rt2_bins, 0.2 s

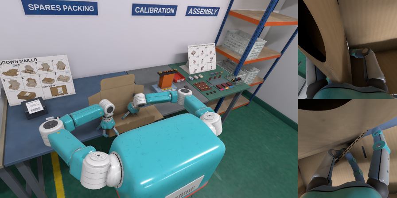R 533 -78 808, 47 5 -88, -78 -43 -44, 0, tips 0 -9 124, 76 0 122, 0 2 120, -76 0 122. L 407 124 795, -12 0 -99, 58 -81 -7, 10, tips 0 13 120, 86 0 117, 0 -10 120, -84 0 117. Base. Camera -255 329 1663, 64 -45 -63, -48 -87 14

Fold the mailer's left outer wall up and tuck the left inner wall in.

0 128 128 128 128 128 128 255 128 128 128 128 128 128 128 127 127 128 128 128 127 129 122 128 131 128 255 128 127 128 127 128 128 128 128 128 131 128 129 128 128 128
